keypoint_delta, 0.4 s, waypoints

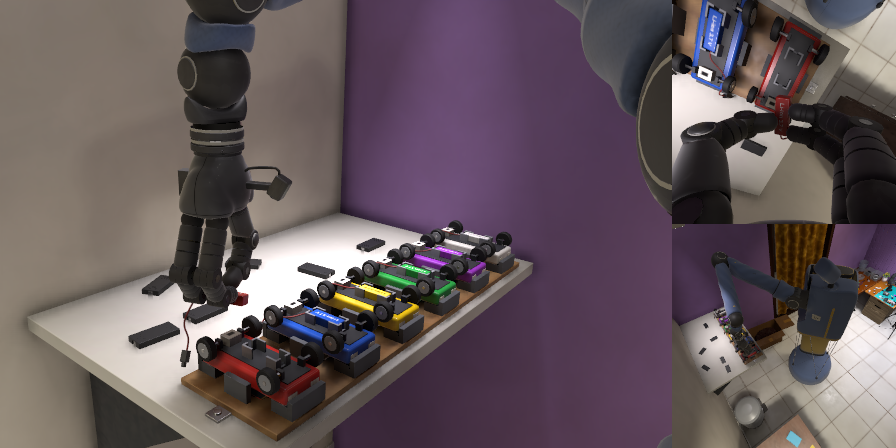R -129 304 645, 1 100 -1, -28 0 -96, 11, tips 0 -19 159, 15 14 160, -15 14 160. Base. Camera 1231, 1 31 95, 100 -3 0

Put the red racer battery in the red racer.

R525533494501501487501501510t500506497i500496498m500496498 B500500500
